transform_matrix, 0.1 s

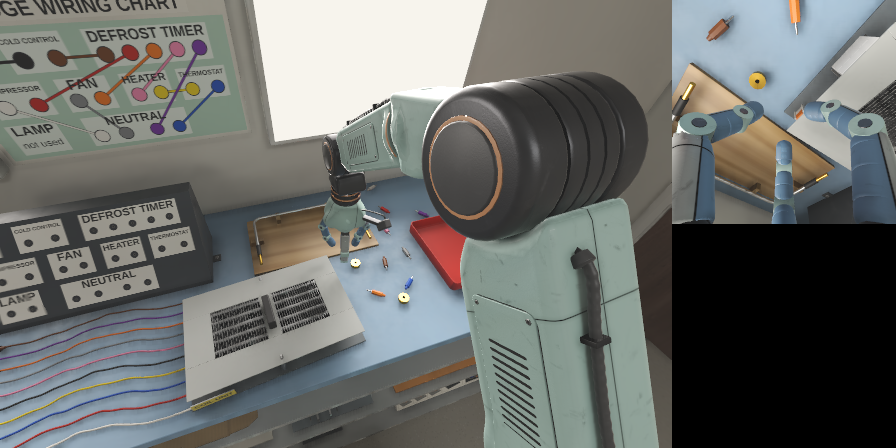R 501 23 108, 1 0 -100, -22 98 0, 45, tips 0 -31 147, 26 16 147, -26 15 146. Base. Camera 54 185 633, 69 -22 -69, -30 -95 0
matrix: -0.976 -0.217 0.013 0.501 -0.217 0.976 0.003 0.023 -0.013 0.000 -1.000 0.108; gripper: 0.045; thumb: 0.000 -0.031 0.147; index: 0.026 0.016 0.147; middle: -0.026 0.015 0.146
base: 0.000 0.000 0.000

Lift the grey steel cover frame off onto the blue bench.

matrix: -0.983 -0.186 0.003 0.481 -0.186 0.982 0.006 0.069 -0.004 0.005 -1.000 0.110; gripper: 0.046; index: 0.027 0.016 0.147; middle: -0.026 0.016 0.147
